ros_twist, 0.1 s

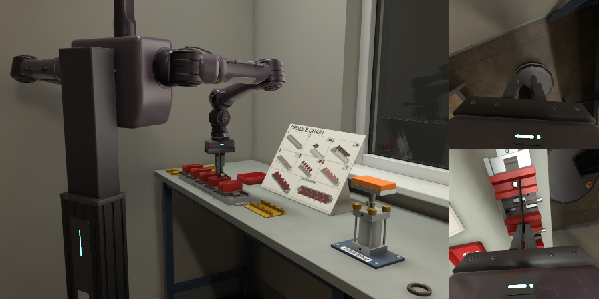R 423 -124 100, 0 0 -100, -80 61 0, 4. L 285 369 141, 0 0 -100, 57 -82 0, 26. Base. Camera -977 -970 471, 85 50 -17, 51 -86 0

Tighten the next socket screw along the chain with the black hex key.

right_twist: {linear: {x: 0.008, y: -0.003, z: 0.000}, angular: {x: -0.01, y: 0.00, z: 1.98}}
right_gripper: {position: 0.000}
left_twist: {linear: {x: 0.000, y: 0.000, z: 0.000}, angular: {x: 0.00, y: 0.00, z: 0.00}}
left_gripper: {position: 0.026}
cmd_vel: {linear: {x: 0.000, y: 0.000}, angular: {z: 0.00}}
